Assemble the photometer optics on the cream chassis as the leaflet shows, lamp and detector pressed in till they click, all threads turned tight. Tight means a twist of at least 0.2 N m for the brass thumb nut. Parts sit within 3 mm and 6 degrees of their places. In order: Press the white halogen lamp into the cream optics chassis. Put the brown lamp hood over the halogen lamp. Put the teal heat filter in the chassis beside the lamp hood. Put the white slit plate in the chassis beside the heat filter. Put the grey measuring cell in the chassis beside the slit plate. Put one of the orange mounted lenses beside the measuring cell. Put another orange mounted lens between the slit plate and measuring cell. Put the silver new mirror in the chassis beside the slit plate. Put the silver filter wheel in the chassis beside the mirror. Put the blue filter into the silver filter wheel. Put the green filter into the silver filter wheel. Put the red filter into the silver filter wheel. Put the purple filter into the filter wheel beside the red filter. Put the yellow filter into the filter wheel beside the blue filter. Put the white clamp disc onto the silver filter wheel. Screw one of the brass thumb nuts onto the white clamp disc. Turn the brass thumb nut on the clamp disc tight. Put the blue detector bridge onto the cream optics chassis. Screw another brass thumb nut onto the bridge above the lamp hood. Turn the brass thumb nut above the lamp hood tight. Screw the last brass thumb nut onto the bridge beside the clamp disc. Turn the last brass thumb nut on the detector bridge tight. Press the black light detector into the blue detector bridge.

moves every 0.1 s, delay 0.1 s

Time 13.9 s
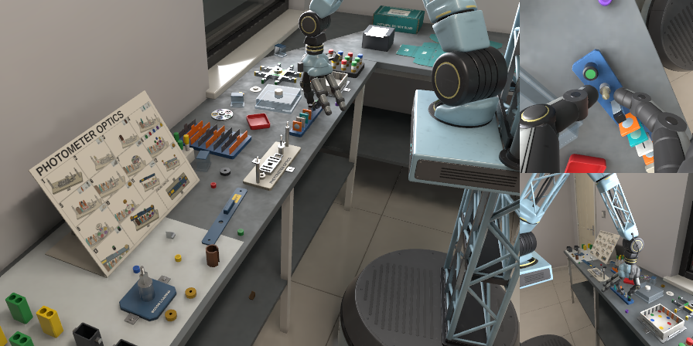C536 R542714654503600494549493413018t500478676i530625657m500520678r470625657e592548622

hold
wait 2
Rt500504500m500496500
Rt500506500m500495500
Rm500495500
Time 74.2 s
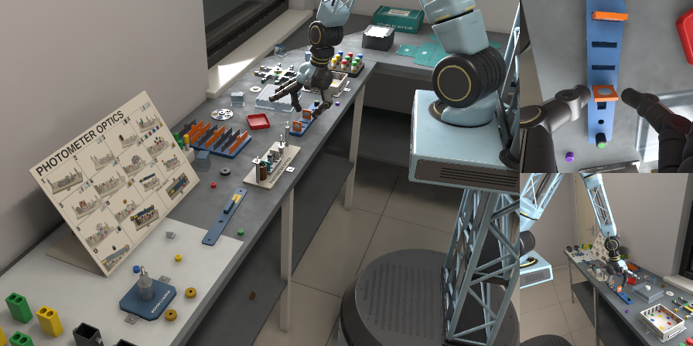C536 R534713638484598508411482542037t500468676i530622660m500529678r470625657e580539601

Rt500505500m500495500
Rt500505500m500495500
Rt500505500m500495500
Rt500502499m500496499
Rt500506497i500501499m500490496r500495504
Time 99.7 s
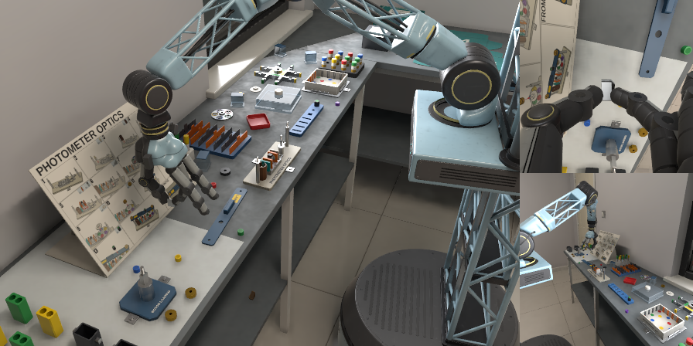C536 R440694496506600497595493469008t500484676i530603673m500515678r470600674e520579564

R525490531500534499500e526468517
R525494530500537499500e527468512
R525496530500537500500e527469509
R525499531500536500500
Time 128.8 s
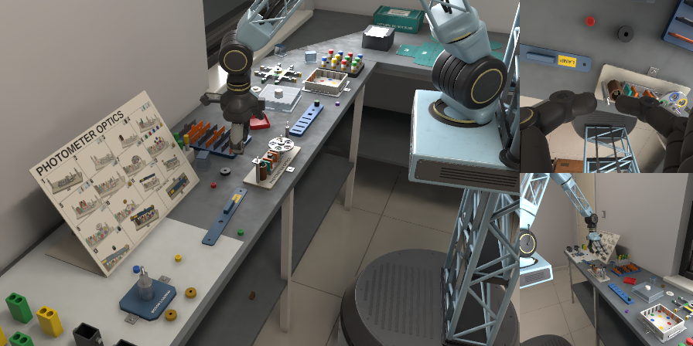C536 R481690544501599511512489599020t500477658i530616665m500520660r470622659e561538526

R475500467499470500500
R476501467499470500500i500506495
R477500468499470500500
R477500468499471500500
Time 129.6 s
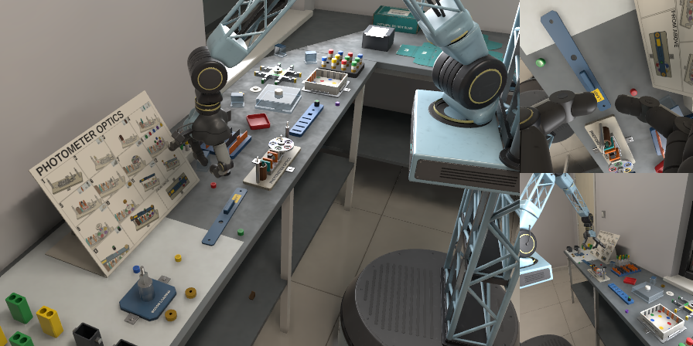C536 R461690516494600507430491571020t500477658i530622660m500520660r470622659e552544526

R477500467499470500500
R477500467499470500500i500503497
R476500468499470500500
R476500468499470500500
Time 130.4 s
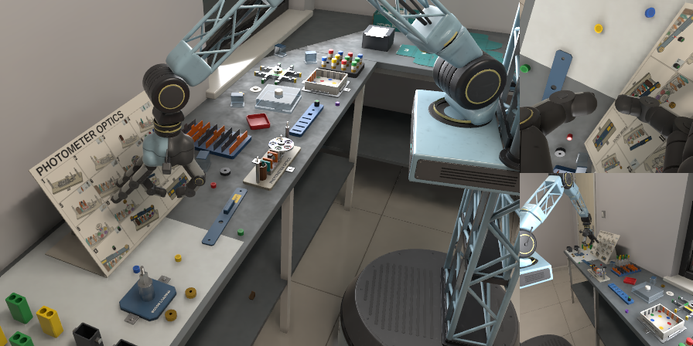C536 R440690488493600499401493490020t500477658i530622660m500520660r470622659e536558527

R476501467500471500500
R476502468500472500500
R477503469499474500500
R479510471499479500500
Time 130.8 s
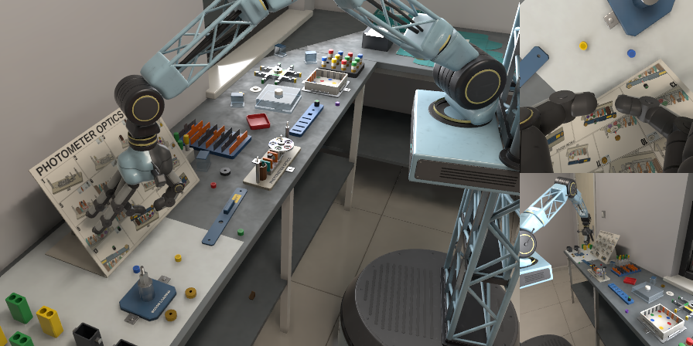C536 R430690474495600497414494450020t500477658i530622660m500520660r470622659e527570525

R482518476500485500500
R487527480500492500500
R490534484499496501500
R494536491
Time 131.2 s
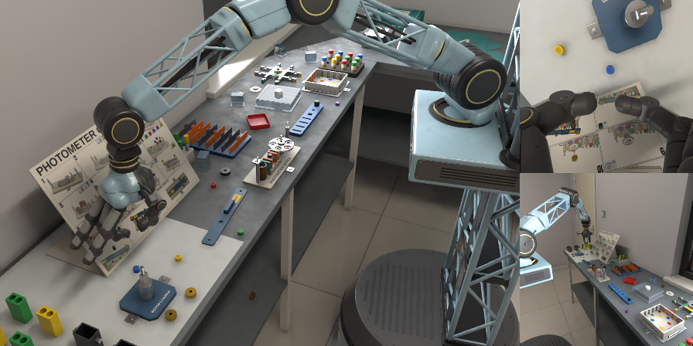C536 R423699464496600496425494434020t500477658i530622660m500520660r470622659e519584521

R496532496500500501500
R498524498
R500517499
R500509500
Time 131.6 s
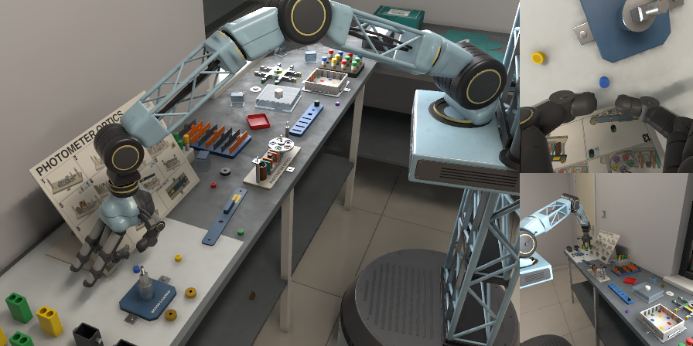C536 R421712462496600496426494434020t500477658i530622660m500520660r470622659e515593517

hold
hold
hold
hold
R500508501
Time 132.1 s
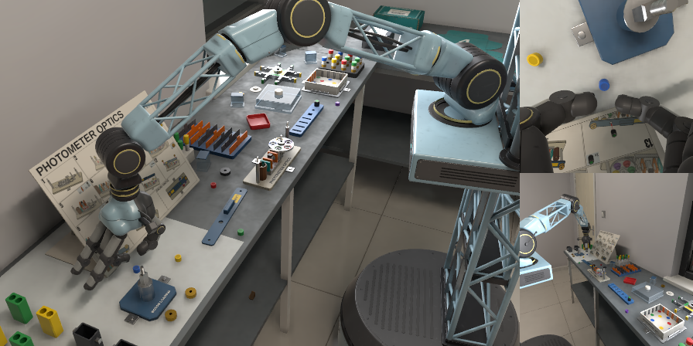C536 R421713462495600495426494434020t500477658i530622660m500520660r470622659e515594517

R500516501499500500500
R500520500
R500517500e495510503
R501514500
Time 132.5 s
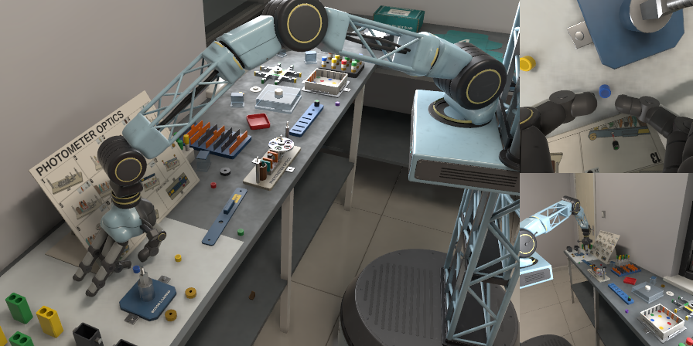C536 R421719462495600495426493434020t500477658i530622660m500520660r470622659e514597517

R500511501
R500505500
hold
hold
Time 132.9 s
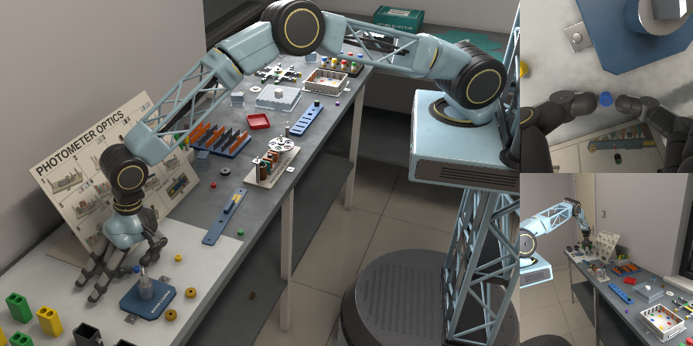C536 R421723462495600495426493434020t500477658i530622660m500520660r470622659e512600518

hold
Rt500504500i500503497m500497500r500502498
Rt500505500m500495500
Rt500505500
Rt500504500m500495500r500503497
Rt500503500m500495500
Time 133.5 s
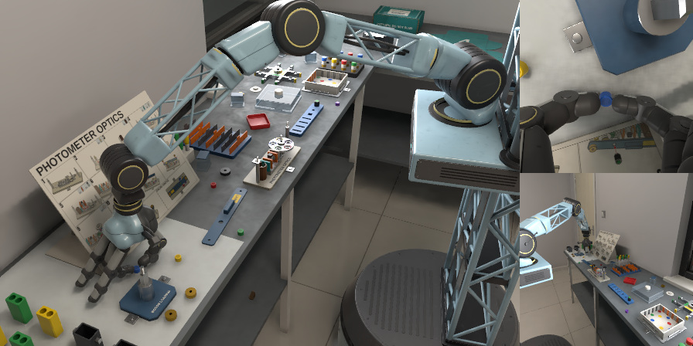C536 R421723462495600495425493434012t500481658i530621660m500516660r470621660e512600518

Rt500503500m500499500
Rt500500499i500503497m500498499r500503497
Rt500501498i500501499m500495497r500501499
R500498500i500498501r500498501
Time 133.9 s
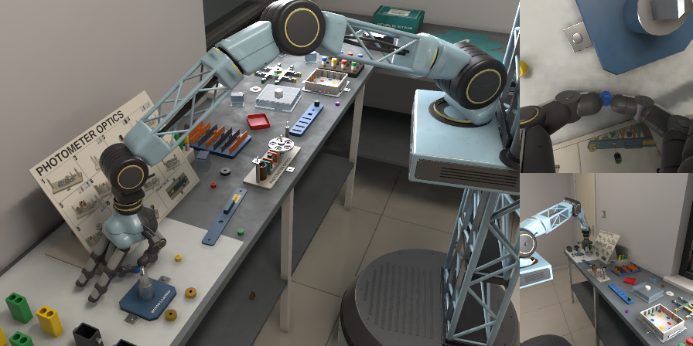C536 R421723462495600495425493434008t500483658i530620661m500514660r470620661e513599518

R500493500t500503498i500497502m500494497r500497502
R500486500t500504498i500497502r500497502
R500479501i500498501m500494497r500498501
R500472501t500505498i500499501m500493497r500499501
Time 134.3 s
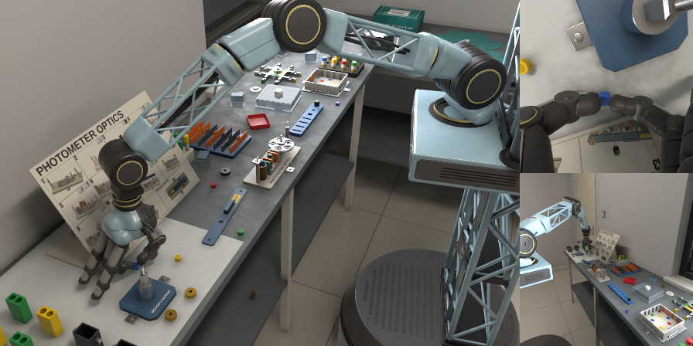C536 R421720462495600495426493434008t500482658i530612667m500513660r470612667e513598518

R501464501i500499500r500499500
R501460501
R503462504t500505497i500499500m500492496r500499500
R506467510i500494504r500494504
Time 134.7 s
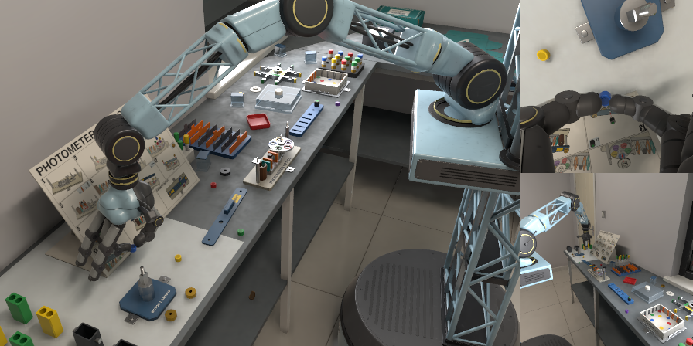C536 R422706462495600495426493434008t500482658i530609670m500513660r470608670e516590519

R511472517500499500500i500492505r500492505
R518476526500496500500
R524481536500493499500
R529487545500489499500
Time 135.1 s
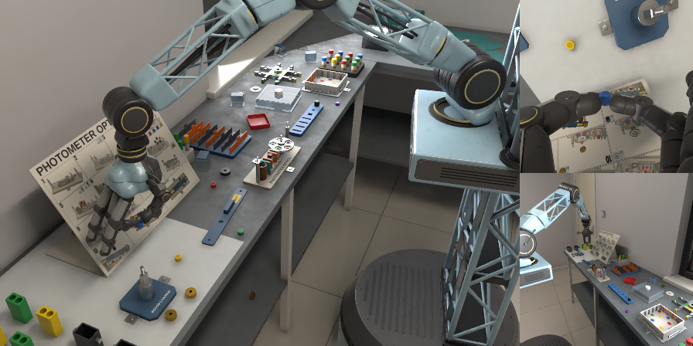C536 R427693471495600494428492431008t500482658i530602674m500513660r470602674e521578525

R534492551500485499500
R537496555500482499500
R537498556500481499500
R537500556501482499500
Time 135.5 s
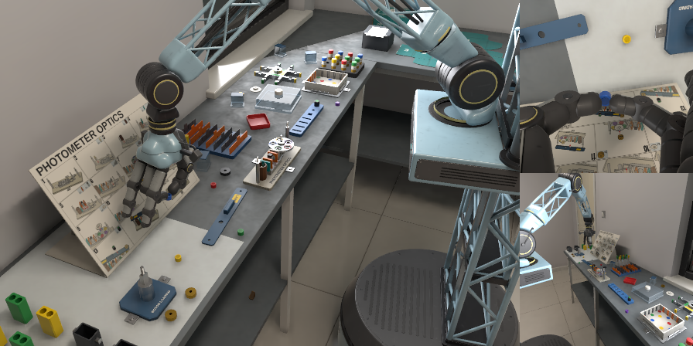C536 R442690492496600493446492416008t500482658i530601674m500513660r470601674e530562542

R537500556501482499500
R537500555500481499500
R536500556500481499500e523484542
R536500556501482499500e525485540
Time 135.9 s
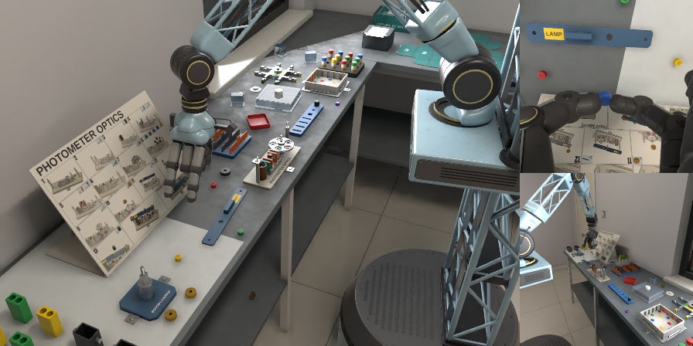C536 R457690515498600493470493405008t500482658i530601674m500513660r470601674e540552558

R537500556501482499500
R537500555500482499500
R537500555500482499500
R537500555501482499500
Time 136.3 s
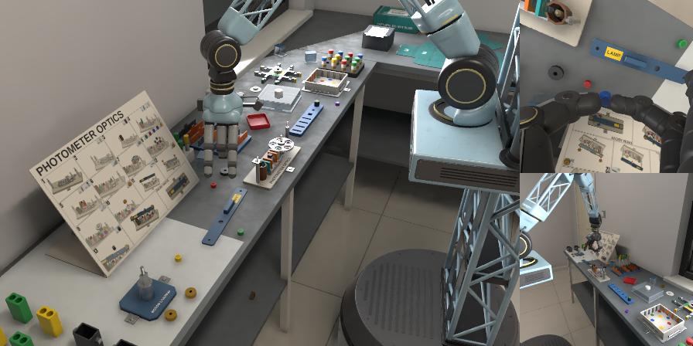C536 R471690536499600493493493400008t500482658i530601674m500513660r470601674e552545574

R536500556501482499500
R536500555500482499500
R535500553500483499500
R532501547501485499500
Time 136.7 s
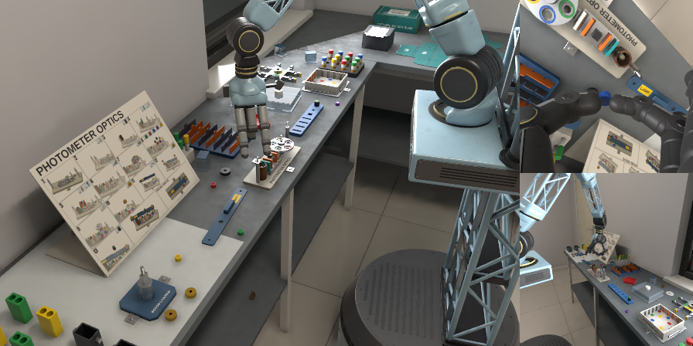C536 R487690559501600494520494402008t500482658i530601674m500513660r470601674e566541587

R527502540501487499500
R522507534500490499500
R519513529500494499500
R514522522501496500500
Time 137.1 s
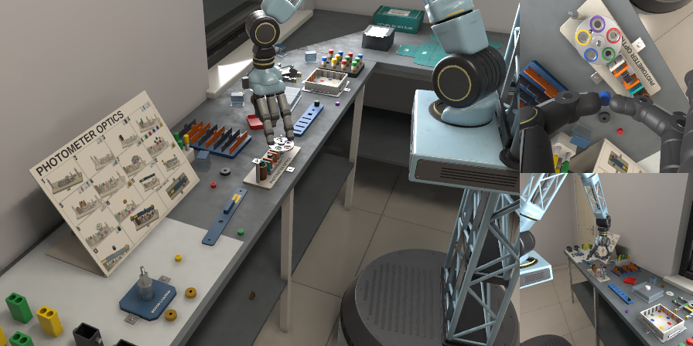C536 R500692578503600494540494409008t500482658i530601674m500513660r470601674e576539596

R511529516501498500500
R507530510
R504527506
R503521503
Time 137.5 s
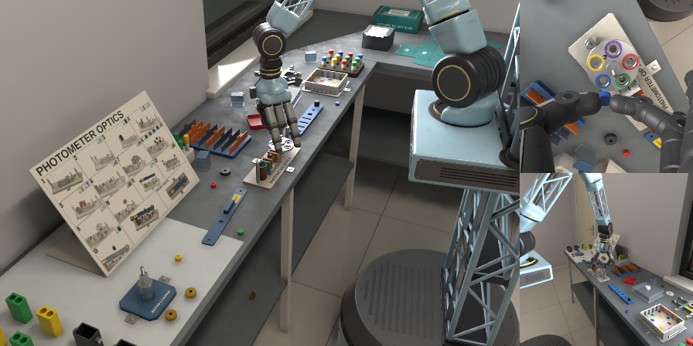C536 R504704585503600495542494410008t500482658i530601674m500513660r470601674e573543602

R501516501
R500511500
hold
hold
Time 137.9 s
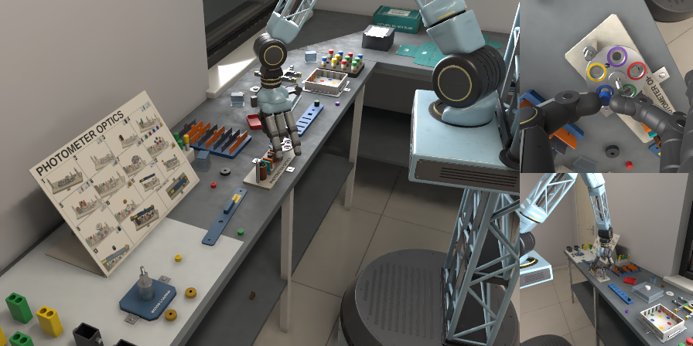C536 R504710585503600495542494409008t500482658i530601674m500513660r470601674e568547603

hold
hold
hold
R501501500501500500500
R501502500503500500500
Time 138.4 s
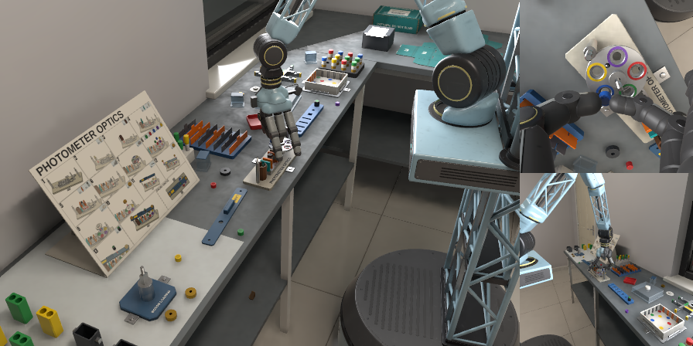C536 R504710585503600495542494409008t500482658i530601674m500513660r470601674e568547603

R501502499504500500500
R500501499504500500500
R500503500
R500504500
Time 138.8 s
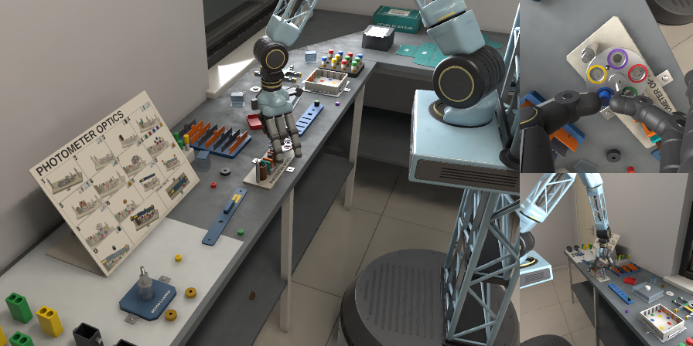C536 R504711585503600500542499409008t500482658i530601674m500513660r470601674e566546599

R500504500
R500503500
R500502500
hold
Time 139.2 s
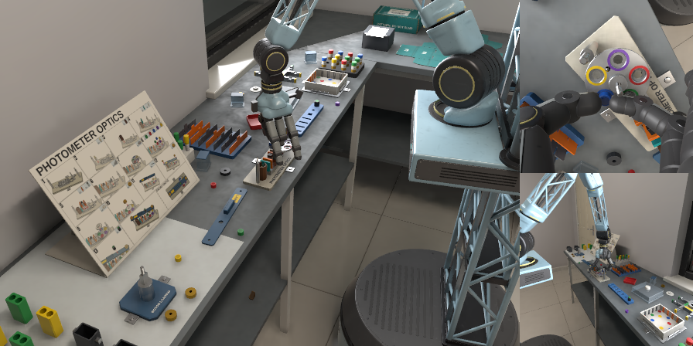C536 R504713585503600500542499409008t500482658i530601674m500513660r470601674e564547599

hold
hold
Rt500504498i500499500m500494498r500499500
Rt500501499m500498499
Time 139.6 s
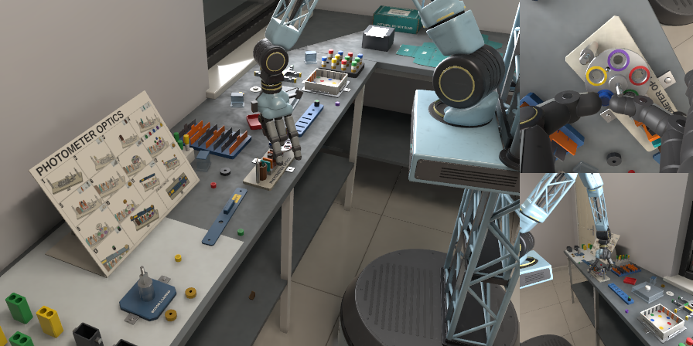C536 R504713585503600500542499409008t500482658i530601674m500513660r470601674e564547599

Rt500499500i500501500m500501500r500501500
Ri500501500r500501500
Rt500498500m500502500
Rt500497500i500508495m500504500r500508495
Rt500498500i500516489r500516489
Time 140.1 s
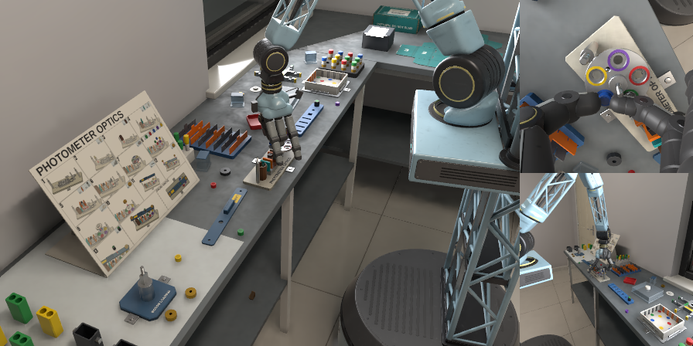C536 R504713585503600500542499409009t500481658i530601674m500514660r470601674e564547599

Ri500517488r500517488
R500499500i500513491r500513491
R500495500i500509492r500509492
R500489500t500499500i500506495m500501500r500506495
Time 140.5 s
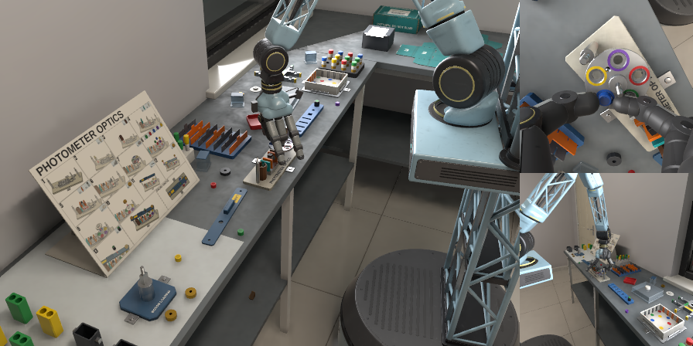C536 R504713585503600500542499409014t500480658i530618662m500518660r470618662e564547599

R500482500t500498500i500504496m500502500r500504496
R500477499m500502500
R499472495
R498471489i500503497r500503497
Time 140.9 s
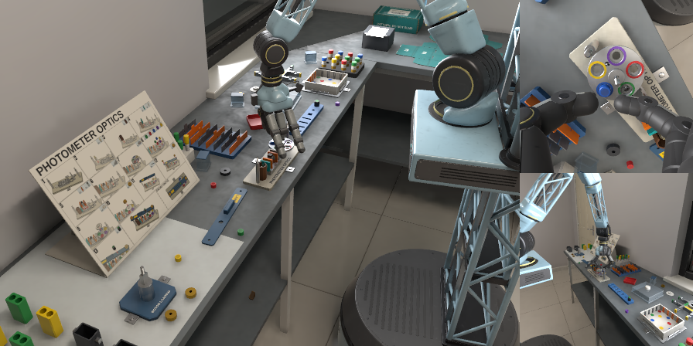C536 R504706585503600501542499409017t500478658i530621660m500519660r470621660e569543597

R495473481500504500500i500503497r500503497
R493477473500509500500
R492483468499515500500
R491488466499519500500i500503497r500503497
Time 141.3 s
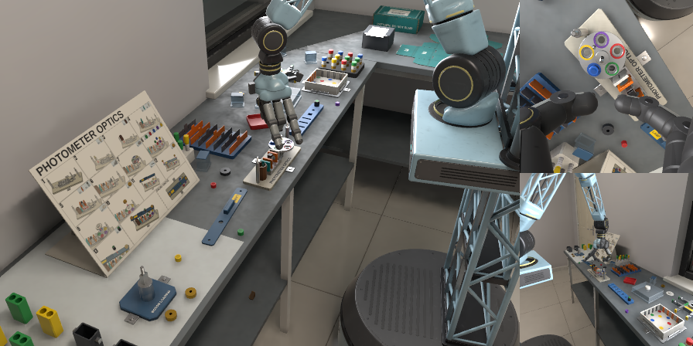C536 R503695579503600501538499408018t500478658i530620661m500520660r470620661e575537591

R491493466499521500500
R492496465499522500500i500503497r500503497
R492498466499522500500i500503497r500503497
R492498466499522500500i500503497r500506494
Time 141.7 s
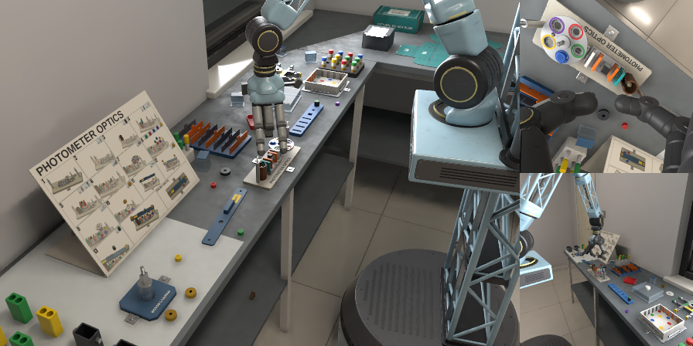C536 R499691563502600499507499400018t500478658i530618663m500520660r470618663e572535581

R491499466499522500500i500503497
R491500465499521501500
R491500465499521501500i500505496
R492500466499522501500
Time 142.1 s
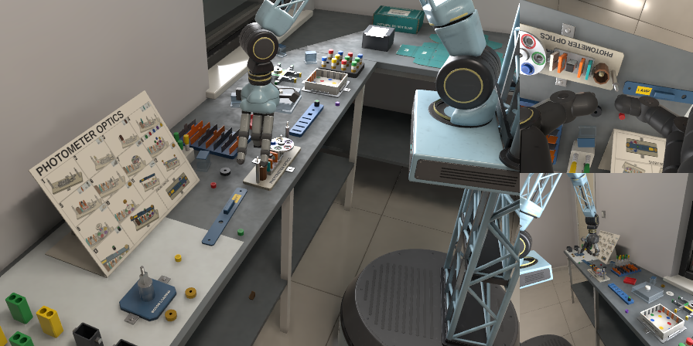C536 R495690548501600497475498403018t500478658i530616665m500520660r470618662e568535573

R492500466499522501500
R492500466499521501500i500505496
R492500465499521501500i500505496
R491500465499522501500
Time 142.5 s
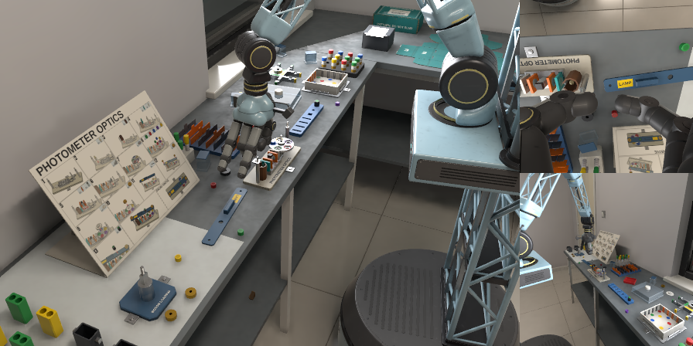C536 R492690535499600496449496414018t500478658i530621661m500520660r470619662e565535563

R491500465499522501500
R492500465500522501500i500502498
R492499465500522501500
R492499465500521501500
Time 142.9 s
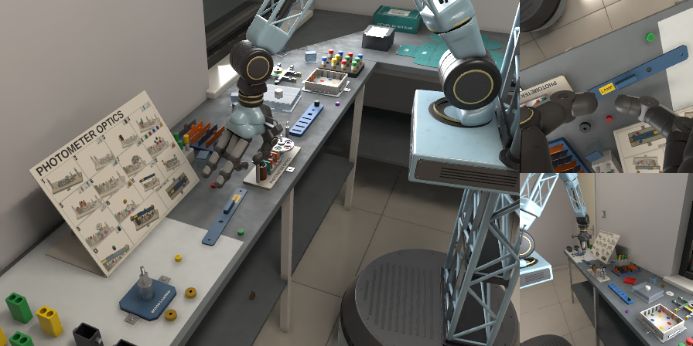C536 R488691519497600496422495438018t500478658i530623659m500520660r470619662e561536552

R491502466500521501500
R492506467500521501500
R493513470500518501500
R494520474500514501500
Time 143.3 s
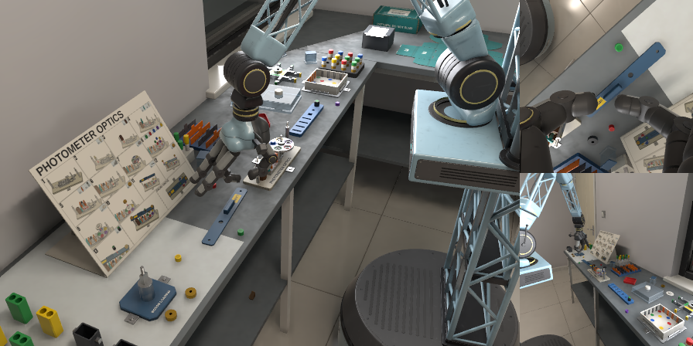C536 R484692504495600498406495466018t500478658i530623659m500520660r470619662e558538540

R495529480500509501500
R496535485
R498534492
R500528496499500501500
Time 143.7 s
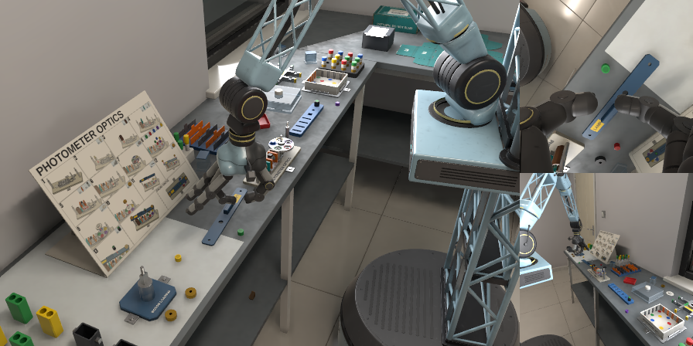C536 R482703495494600499402494480018t500478658i530623659m500520660r470619662e551544531

R500521499
R500515500
R500508500
hold
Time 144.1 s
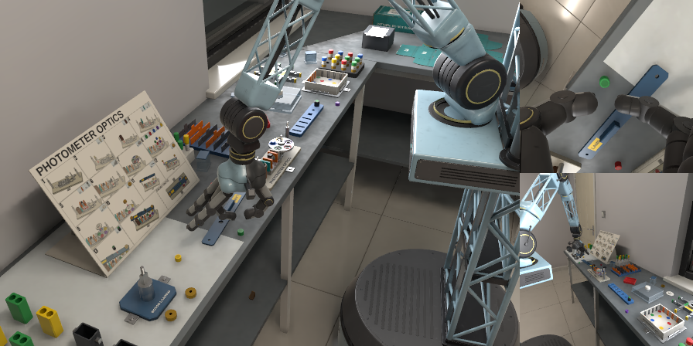C536 R482712494494600498402494480019t500478658i530623659m500520660r470619662e545549528

hold
hold
R500507499
R500515498
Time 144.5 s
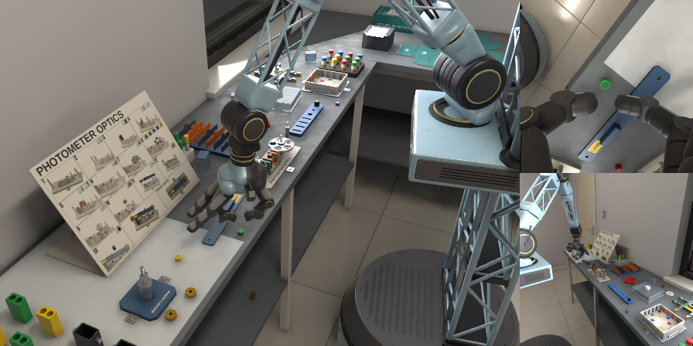C536 R482713494494600498402493480019t500478658i530623659m500520660r470619662e545550528

R499519497
R499518499
R500514500
R500510500
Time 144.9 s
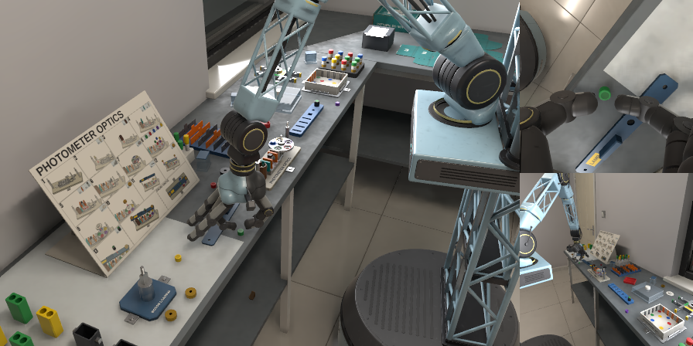C536 R482720493494600498402494480019t500478658i530623659m500520660r470619662e541554525

R501505500
hold
hold
hold
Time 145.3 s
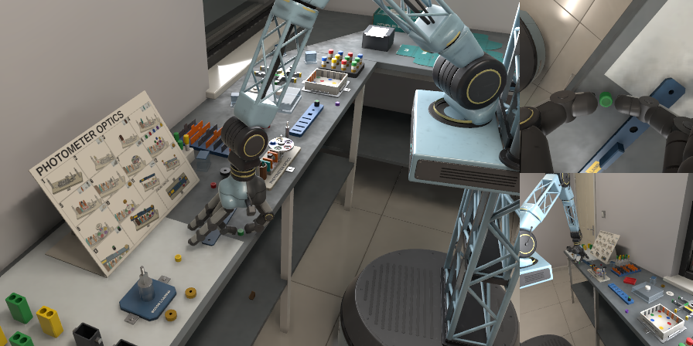C536 R482723493494600498402493480019t500478658i530623659m500520660r470619662e539556524

Rt500502500i500502498m500498500
Rt500505500m500495500
Rm500495500
Rt500504500m500495500
Rt500504500m500495500
Rm500495500
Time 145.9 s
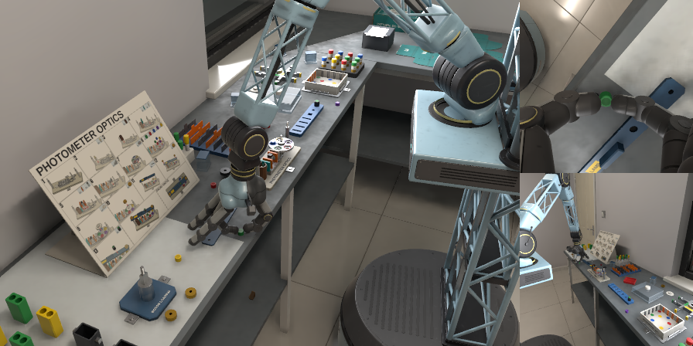C536 R482723493494600498402493480009t500482658i530622659m500515660r470619662e539556524

Rt500500499i500502498m500497498r500505495
Rt500501497i500499500m500495496r500503498
R500500500i500497502r500501500
R500496500t500505498i500496503m500493497r500498502
